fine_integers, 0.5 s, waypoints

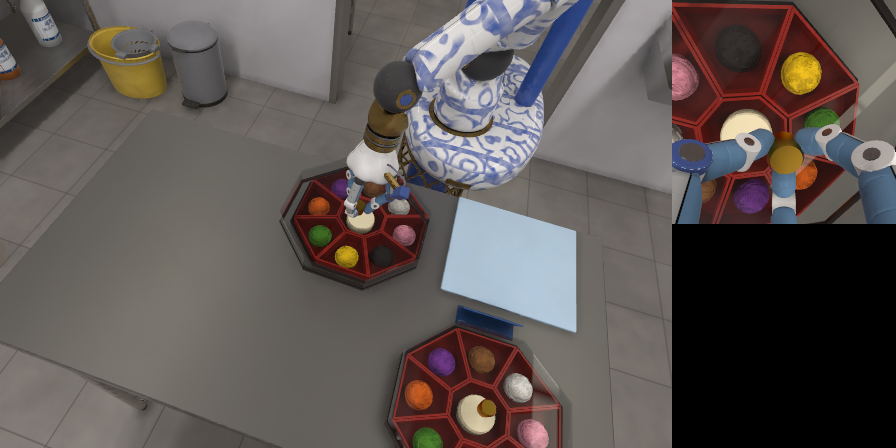R 453 -158 116, 19 -7 -98, 21 -97 11, 18, tips 0 -16 146, 15 9 146, -15 8 146. Base. Camera 937 -99 757, -55 -11 -83, -30 95 7
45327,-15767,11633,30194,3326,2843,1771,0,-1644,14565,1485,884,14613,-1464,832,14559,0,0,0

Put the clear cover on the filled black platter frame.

41617,-15196,11523,30260,3188,2680,293,0,787,13169,-1591,-935,12320,1519,-793,12364,3,-5,0
